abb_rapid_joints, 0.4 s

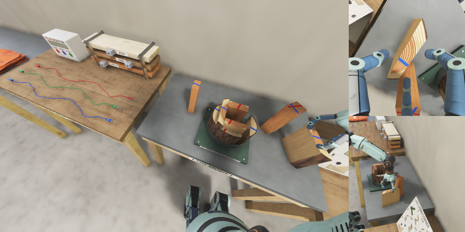R joints 39 13 96 8 63 -134, 366 -288 979, 0 0 -100, -4 100 0, 76, tips 0 -46 147, 40 23 146, -40 23 147. Torso joints 180. Base. Camera 47 226 1417, 54 12 -83, 22 -97 0
MoveAbsJ [38.7,13.1,96.2,7.6,62.6,-134.3], vmax, fine, tool0;
g_MoveTo 75.6;
Set_thumb [0.0,-45.8,146.7];
Set_index [40.0,22.9,146.4];
Set_middle [-39.6,22.6,146.8];
Set_torso [180.3];
Set_base [0.0,0.0,0.0];

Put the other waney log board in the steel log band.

MoveAbsJ [38.3,14.8,98.6,7.9,58.4,-134.5], vmax, fine, tool0;
Set_thumb [0.0,-45.9,146.6];
Set_index [39.4,22.5,147.2];
Set_middle [-39.9,22.7,146.8];
